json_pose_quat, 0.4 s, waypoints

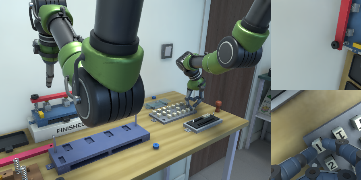R 505 -438 34, -1 7 -100, 44 89 6, 0, tips 0 -7 143, 12 17 146, -12 -22 98. L 636 221 303, 83 0 -55, -55 0 -83, 126, tips 0 75 145, 12 -74 147, -12 -74 147. Base. Camera -135 384 471, 76 -55 -34, -58 -82 2
{"right": {"position": [0.505, -0.438, 0.034], "rotation": [0.011, -0.227, -0.973, -0.033], "gripper": 0.000, "thumb": [0.000, -0.007, 0.143], "index": [0.012, 0.017, 0.146], "middle": [-0.012, -0.022, 0.098]}, "left": {"position": [0.636, 0.221, 0.303], "rotation": [0.336, -0.622, 0.623, -0.334], "gripper": 0.126, "thumb": [0.000, 0.075, 0.145], "index": [0.012, -0.074, 0.147], "middle": [-0.012, -0.074, 0.147]}, "base": [0.000, 0.000, 0.000]}

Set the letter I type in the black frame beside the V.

{"right": {"position": [0.503, -0.437, 0.074], "rotation": [-0.016, -0.283, -0.958, -0.041], "thumb": [0.000, -0.002, 0.141], "index": [0.012, 0.005, 0.142]}, "left": {"position": [0.636, 0.221, 0.302]}}
